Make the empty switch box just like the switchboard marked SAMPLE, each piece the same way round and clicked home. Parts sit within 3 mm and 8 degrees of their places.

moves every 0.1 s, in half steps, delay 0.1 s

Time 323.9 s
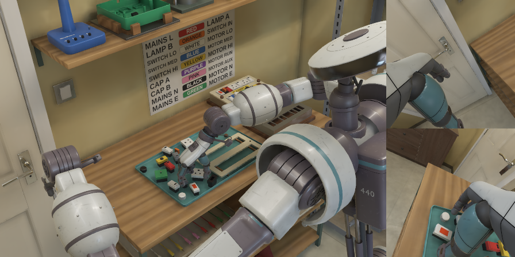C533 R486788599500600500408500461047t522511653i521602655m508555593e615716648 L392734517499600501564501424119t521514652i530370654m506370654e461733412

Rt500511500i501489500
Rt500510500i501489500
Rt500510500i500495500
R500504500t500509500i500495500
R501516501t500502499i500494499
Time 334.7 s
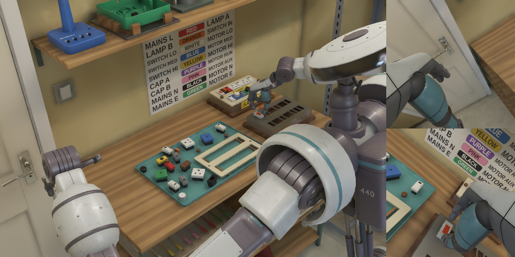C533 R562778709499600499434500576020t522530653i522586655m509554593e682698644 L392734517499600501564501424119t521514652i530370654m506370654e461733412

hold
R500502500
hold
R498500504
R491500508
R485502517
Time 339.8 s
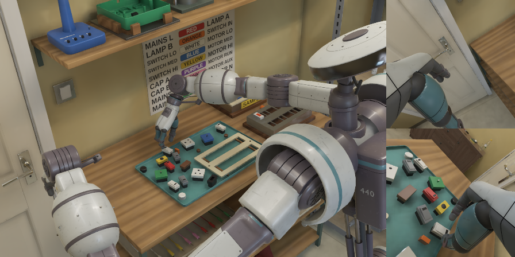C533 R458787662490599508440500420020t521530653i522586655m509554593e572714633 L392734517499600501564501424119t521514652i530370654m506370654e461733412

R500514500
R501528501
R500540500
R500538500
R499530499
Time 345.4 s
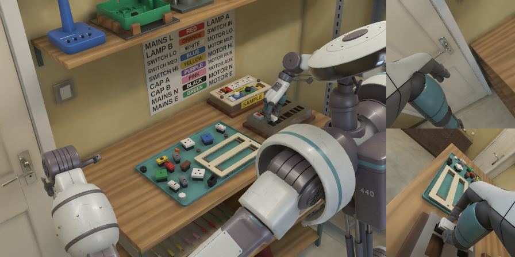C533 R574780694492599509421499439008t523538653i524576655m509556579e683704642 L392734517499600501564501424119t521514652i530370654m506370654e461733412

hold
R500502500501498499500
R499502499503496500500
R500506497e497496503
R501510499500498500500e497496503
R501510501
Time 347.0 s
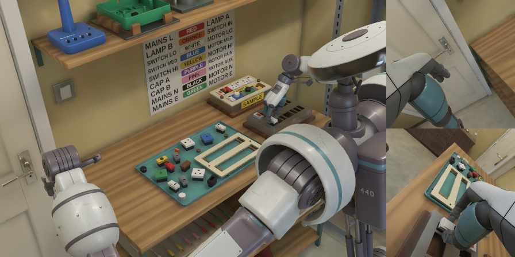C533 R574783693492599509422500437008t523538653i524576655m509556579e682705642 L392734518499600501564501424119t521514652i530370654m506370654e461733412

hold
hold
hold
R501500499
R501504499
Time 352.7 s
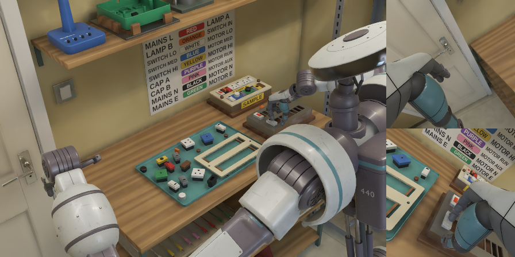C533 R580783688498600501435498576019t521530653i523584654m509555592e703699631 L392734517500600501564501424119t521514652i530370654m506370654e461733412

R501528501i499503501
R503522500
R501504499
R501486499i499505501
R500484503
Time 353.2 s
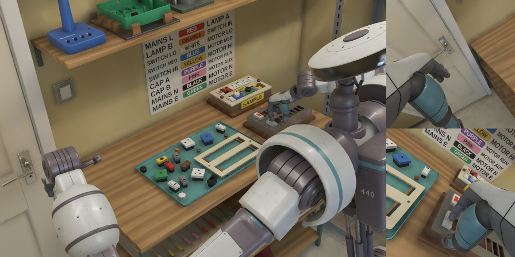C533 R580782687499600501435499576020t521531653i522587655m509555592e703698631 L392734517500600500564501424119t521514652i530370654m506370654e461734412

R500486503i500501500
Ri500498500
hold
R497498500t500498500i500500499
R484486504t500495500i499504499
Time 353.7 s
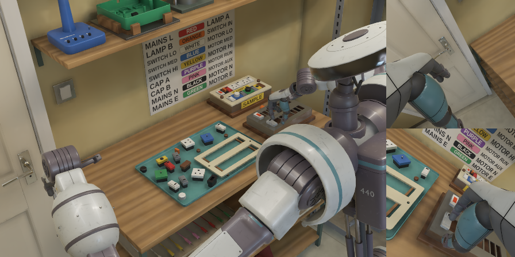C533 R580780688500600500435500576021t521530653i522587655m509555592e703698631 L392733517499600501564501424119t521514652i530370654m506370654e461733412

R469474507500498500500t500491500i499508500
R440474515500496500500t500492500i499508500
R414484520499494499500
R390492526499492499500
R379498529501490499500e395540546
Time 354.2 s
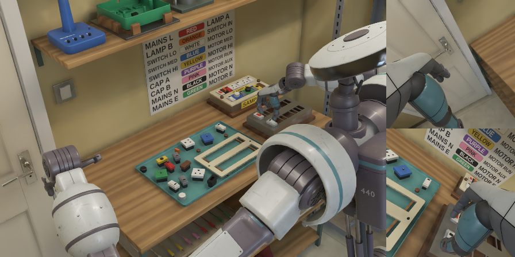C533 R563775692500600499432501574033t521521653i521595654m509555592e690705638 L392733517499600500564501424119t521514652i530370654m506370654e461733412

R373502528503490500500e387536543
R373502528503490500500
R375506527501492501500
R377514527501492501500
R392524525501492501500
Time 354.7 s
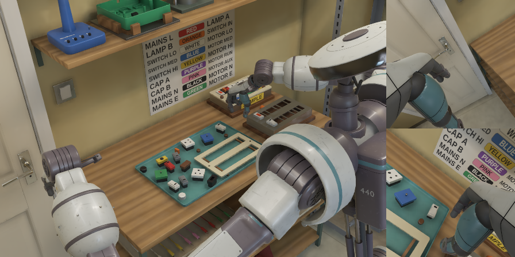C533 R531776699500600499426501568034t521521653i521595654m509555592e660714647 L392733517499600500564501424119t521514652i530370654m506370654e461733412

R409532523503492500500
R440544515e438518504
R469548507
R491542503501500501500
R500532500
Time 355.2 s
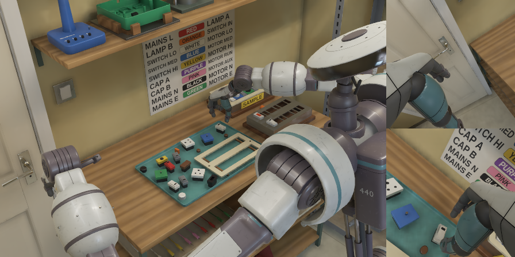C533 R517786703501600500424501565034t521521653i521595654m509555592e645719648 L391734517499600500564501424119t521514652i530370654m506370654e461733412

R500518500
hold
hold
hold
R503512500
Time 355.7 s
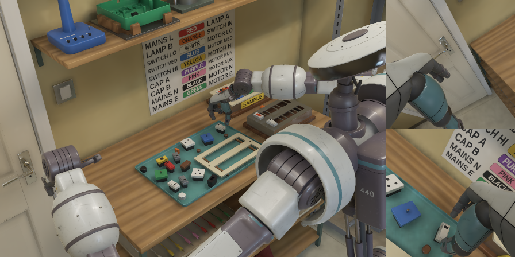C533 R517788703500600500424500565034t521521653i521595654m509555592e644720648 L392734517499600501564501424119t521514652i530370654m506370654e461733412

R503526500
R500536500
R499536501
R500528500
R501518499
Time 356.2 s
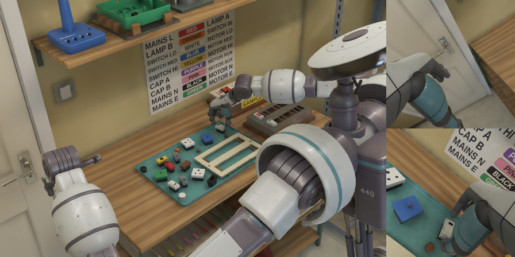C533 R517796703500600500424500565034t521521653i521595654m509555592e643723647 L392734518500600501564501424119t521514652i530370654m506370654e461733412

R500508500
hold
hold
hold
Rt500505500i500497500
Rt501507500i501495500
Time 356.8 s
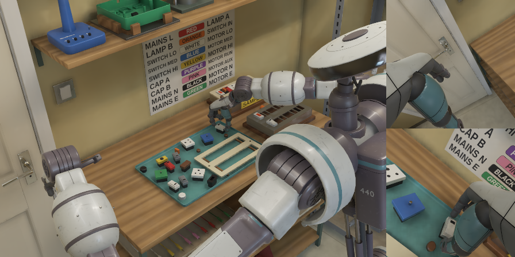C533 R517797703500600500424500565033t521522653i521595654m509555592e643724647 L392734517499600501564501424119t521514652i530370654m506370654e461733412

hold
Rt500504500i500496500
Rt500499500i499500500
Rt500505499i500495499m500500499
Rt501511498i502488498m500499496
Rt501516497i502484497
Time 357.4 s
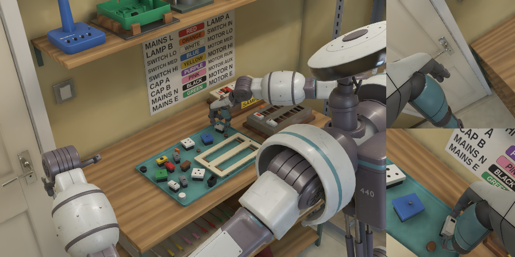C533 R517797703500600500424500565023t522528653i522589654m509554590e643724647 L392734517499600501564501424119t521514652i530370654m506370654e461733412

Rm500500496
Rt501516496i502485497m500500496
Rm500500496
Rt501516497m500500496
Rm500500496
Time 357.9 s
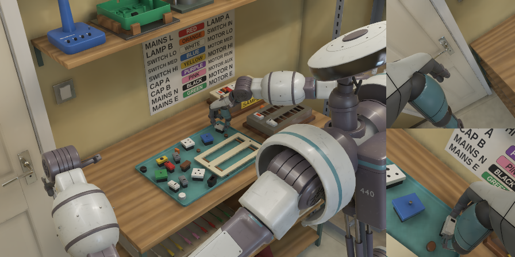C533 R517797703500600500424500565023t521528653i522589654m509554584e643724647 L392734517499600501564501424119t521514652i530370654m506370654e461733412

R500488500
R501466499m500500496
R506440503
R517422509e524462511
R539416518500502500500m500502499e539454510
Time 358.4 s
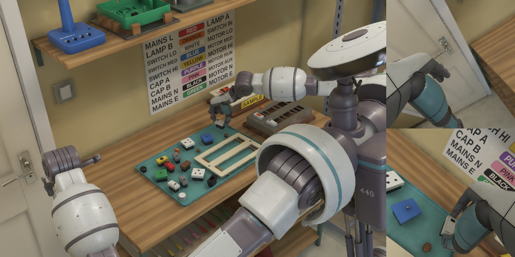C533 R519784704500600500424500565023t521529653i522589654m509554579e646719648 L392734517500600501564501424119t521514652i530370654m506370654e461733412

R568426532500504500500e561456506
R593446544500506500500e574464500
R607466550499506499500e579470494
R611474555500506500500e578472490
R613484553499506499500e574474485
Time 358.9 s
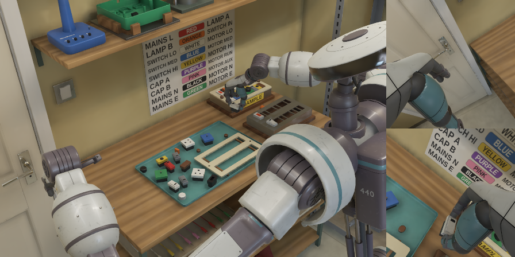C533 R541773714500600501427499568024t521529653i522589654m509556579e664710648 L392733518499600501564501424119t521514652i530370654m506370654e461733412

R612494552499508499500e570476484
R610494553500508500500
R613498553500508500500
R614498555500506500500
R614500555499506499500
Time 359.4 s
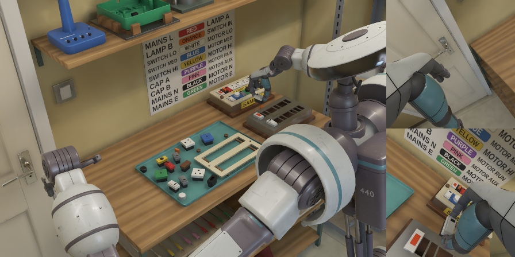C533 R570772727500600501431500573024t521529653i522589654m509556579e681705643 L392734517500600501564501424119t521514652i530370654m506370654e461733412

R612506552499508499500
R605506550501508499500e542480483
R596510544501506499500e536482486
R578514536501504499500e524492488
R557524526500504500500e514500492
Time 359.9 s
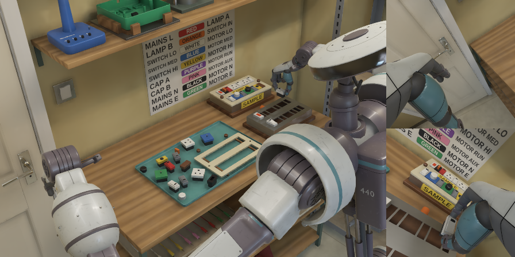C533 R597775739501600501435500576024t521529653i522589654m509556579e691701639 L392734517500600501564501424119t521514652i530370654m506370654e461733412

R533526518
R520528509
R506522503
hold
hold
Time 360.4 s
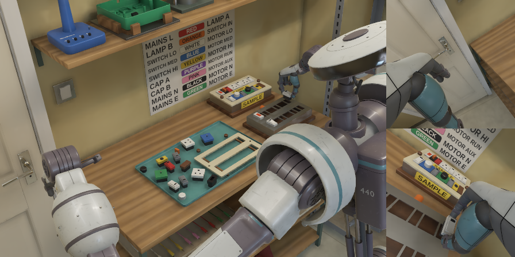C533 R600779741501600501436500577024t521529653i522589654m509556579e691702638 L392734518499600501564501424119t521514652i530370654m506370654e461733412

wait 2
R499502499
R500506497
R500510497500502497500
R500510497
R499510499500500500500
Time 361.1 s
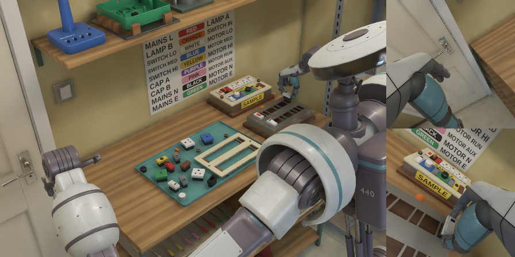C533 R600781741502600501437500578024t521529653i522589654m509556579e691703638 L392734517499600501564501424119t521514652i530370654m506370654e461733412

R500512500
R500512500
R500510500
R500510500
R500512500
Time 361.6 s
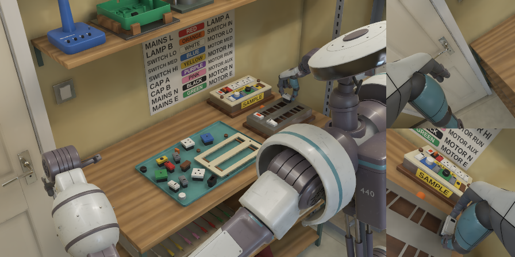C533 R601783741502600501437500577024t521529653i522589654m509556579e691704638 L392734517499600501564501424119t521514652i530370654m506370654e461733412

R499512499
R499512499
R500512500
R500516500
R500518500
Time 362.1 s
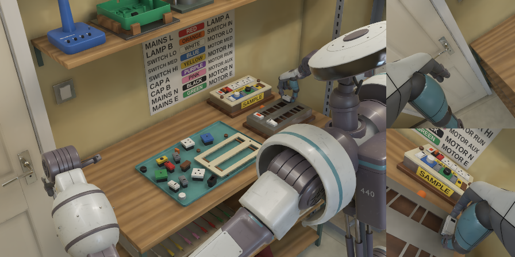C533 R600785741502600501437500577024t521529653i522589654m509556579e690705638 L392734517500600501564501424119t521514652i530370654m506370654e461733412

R500516500
R500500500 L500500500
hold
L500500503
Rt503516496
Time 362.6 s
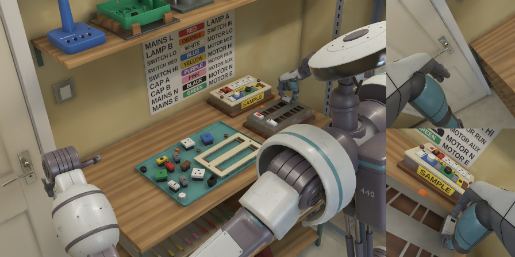C533 R600786741502600501437500577024t521529653i522589654m509556579e690705638 L392734517500600501564501424119t521514652i530370654m506370654e461733412

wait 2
Rt502513498i502487498
R500498500t501506499i501494499
Rt499500500i500501500
R500494500t500499500
R500484500
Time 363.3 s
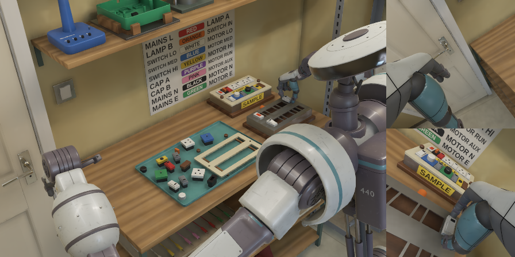C533 R600786741502600501437500577026t521527653i522591654m509556579e690705638 L392734518499600501564501424119t521514652i530370654m506370654e461733412

R499472501t500499500i500501500
R497464503t500498500i499502500
R493464510t500493500i499506500m500499503
R478476529m500498508
R460490545i500503500m500498509
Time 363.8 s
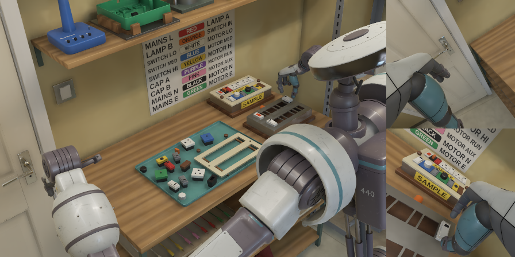C533 R597778745501600501437500577034t521521653i521597654m509554584e689703639 L392734517499600501564501424119t521514652i530370654m506370654e461733412

R460502543t500498500m500499509
R476508528m499500506
R493512512
R500518503m500501502
R501526499
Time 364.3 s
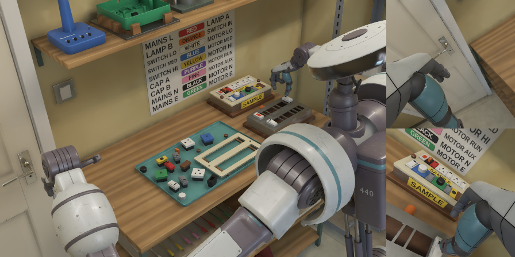C533 R593780750502600501437501577035t521520653i521597654m508554592e680707643 L392734518499600500564501424119t521514652i530370654m506370654e461733412

R500528500
R500530500
R500532500
Rt501499501
R501518501t503500501
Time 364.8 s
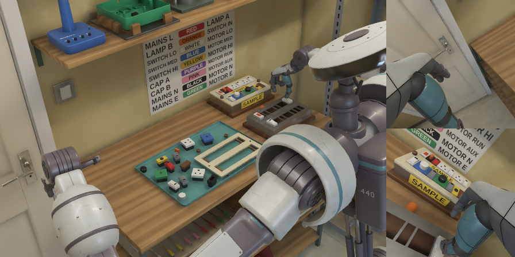C533 R593783750502600500437502577036t519519653i521597654m509555592e678708643 L392734517500600501564501424119t521514652i530370654m506370654e461733412

R503500500
R501484501t503500501e514486498
R499480501
R500482500
Rt500500499
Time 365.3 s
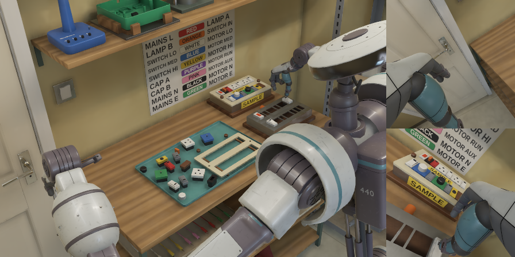C533 R593780750502600501437501577036t522519654i521597654m509555592e680706643 L392734518499600501564501424119t521514652i530370654m506370654e461733412

Rt499500499
R497498500
R485490492500496500500
R468478481500488500500
R443476463500480500500
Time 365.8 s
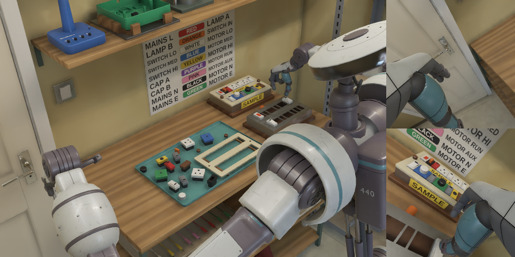C533 R589777747502600501433500574036t521519653i521597654m509555592e680706643 L392734518499600501564501424119t521514652i530370654m506370654e461733412

R424484448500472500500
R403494435497466500500
R395496432497462500500e463508513
R390496430497460500500
R391498427499460501500
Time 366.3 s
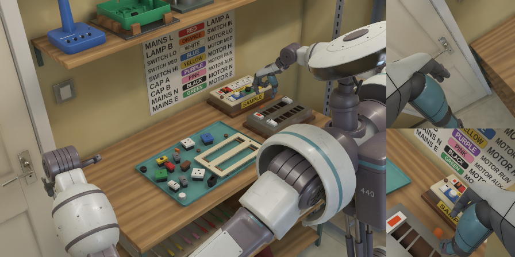C533 R566775732502600501415501552036t521519653i521597654m509555592e673708645 L392734518500600500564501424119t521514652i530370654m506370654e461733412

R389498426499460501500
R391500427497460500500e436516514
R389498429497460500500e430514513
R391500427499460501500e426516512
R389504426499460501500e420520509
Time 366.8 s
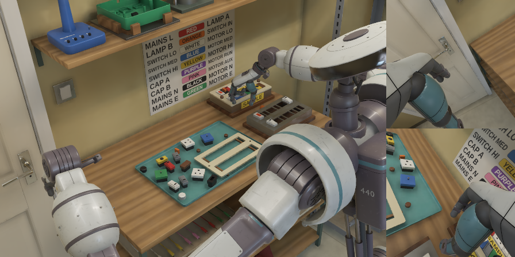C533 R538775714501600501402501519036t521519653i521597654m509555592e656713649 L392734517499600500564501424119t521514652i530370654m506370654e461733412

R391502427499460501500e413518507
R391504427497460500500e406518505
R391504427499460501500e401516502
R388506427500460500500e397514498
R388506427500460500500e390512494
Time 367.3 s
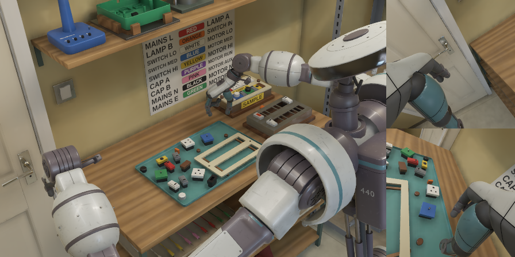C533 R510776695500600500401500484036t521519653i521597654m509555592e633717650 L392734518499600500564501424119t521514652i530370654m506370654e461733412

R391510427500460500500e384512488
R393512430499462501500e385510482
R402516436500466500500e389506478
R417528444500470500500e400508476
R442536461500478500500
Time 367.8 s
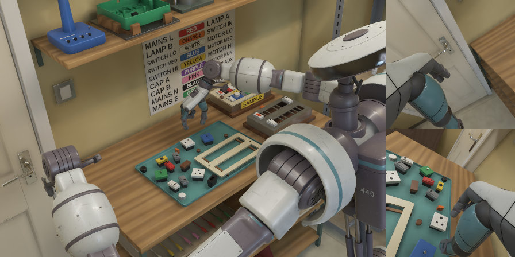C533 R482781677500600500413500451036t521519653i521597654m509555592e604719645 L392734517500600500564501424119t521514652i530370654m506370654e461733412

R464540476500486500500
R486540488
R496530496
R501516501
hold
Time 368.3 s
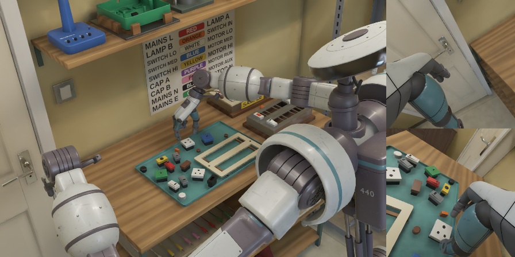C533 R479788675500600500415500448036t521519653i521597654m509555592e597722642 L392734518499600501564501424119t521514652i530370654m506370654e461733412

hold
hold
R500512500
R501526499
R500538497
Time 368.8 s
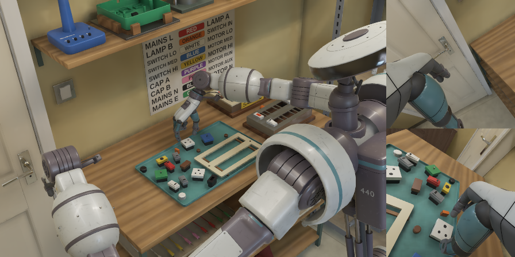C533 R479791675500600500415500448036t521519653i521597654m509555592e597723641 L392734517499600501564501424119t521514652i530370654m506370654e461733412

R499536499
R500526500
R500518500
R500508500
hold
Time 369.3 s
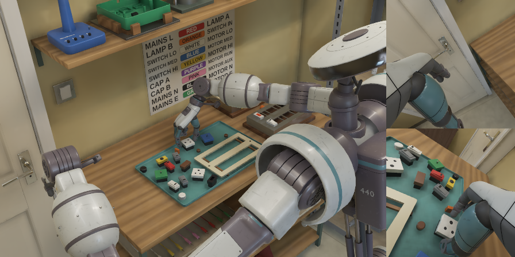C533 R479797675500600500415500448036t521519653i521597654m509555592e595726639 L392734517499600501564501424119t521514652i530370654m506370654e461733412

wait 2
Rt500501500i500499500
Rt500505500i500495500
Rt500508500i501492500
Rt500501500i500499500
Rt500504500i500496500m500500499
Rt500499500i500499500m500500501
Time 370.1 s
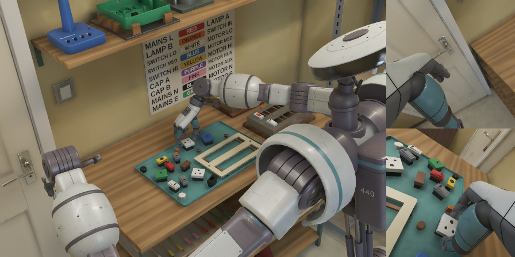C533 R479797675500600500415500448028t521525653i522591654m509555592e595726639 L392734517499600501564501424119t521514652i530370654m506370654e461733412

Rt500503500i500496500
Rt500504500i500496500
hold
Ri500496499m500500499
Rt501510498i502490498m500499496
Rt501516497i502484497
Ri502485497m500500496
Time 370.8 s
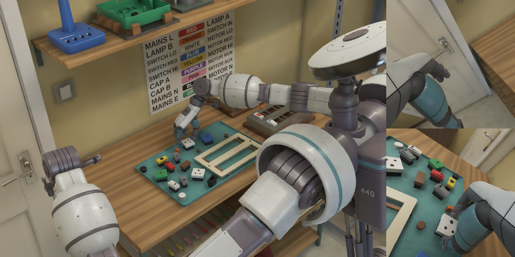C533 R479797675500600500415500448024t521527653i522588654m509554591e595726639 L392734517499600501564501424119t521514652i530370654m506370654e461733412

Rt501516497i502484497m500500496
Rm500500496
Rm500500496
hold
R500496500m500500496
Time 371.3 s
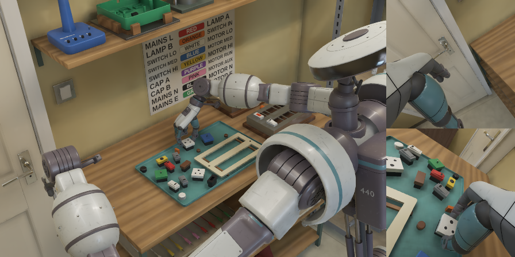C533 R479797675500600500415500448024t521527653i522588655m509554584e595726639 L392734517499600501564501424119t521514652i530370654m506370654e461733412

R500476500
R504452502m500500496
R518426510500506500500e539468527
R538418520500512500500m500501498e561464533
R568424538499524501500e595470537
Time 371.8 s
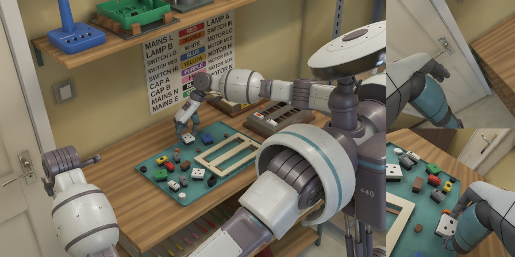C533 R481786676501600500413501450024t521527653i522588655m509554580e603721644 L391734517500600501564501424119t521514652i530370654m506370654e461733412

R595442551499534501500e621480532
R614462563499540501500e634486525
R617474563499542501500e632486518
R618482565497542500500e627484510
R617488563499542499500e622484504
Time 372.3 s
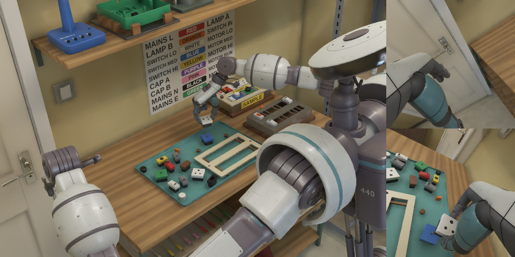C533 R510774691500600500401500483024t521527653i522588655m509555579e635716650 L392734518500600501564501424119t521514652i530370654m506370654e461734412

R618490565500542500500e616482498
R618494565500542500500e611480492
R620496566500542500500e604478488
R618496565500542500500e597478486
R618502562500544500500e593478482
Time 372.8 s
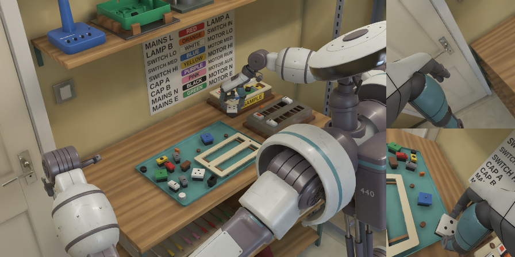C533 R537772706500600500401500517024t521527653i522588655m509555579e662711648 L392734517499600501564501424119t521514652i530370654m506370654e461734412

R617502563500544500500e586476480
R617498566500542500500e577474480
R618504565500542500500e570476478
R618508562500542500500
R615504565501542499500
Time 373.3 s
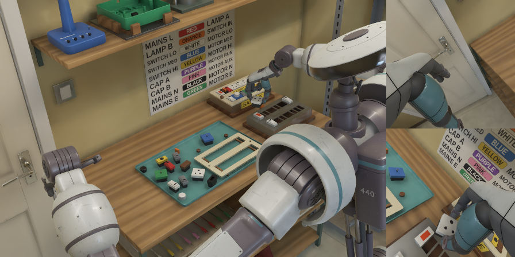C533 R570772724499600500417499556024t521527653i522588655m509555579e682705642 L392734518499600501564501424119t521514652i530370654m506370654e461733412

R606514557500538497500
R590516550501534499500
R569520539501526499500
R551526529501518499500
R526528516500510500500
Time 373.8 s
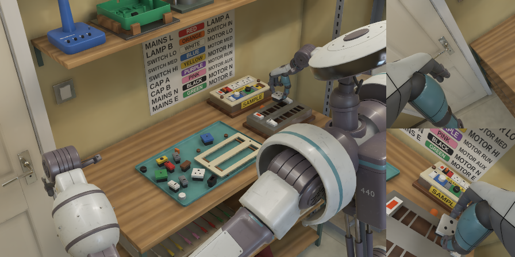C533 R592777735500600500435500576024t521527653i522588655m509555579e690703638 L392734517499600501564501424119t521514652i530370654m506370654e461733412

R511528506
R500516500
R499506499501500499500
hold
R500500500t502517497m500501500
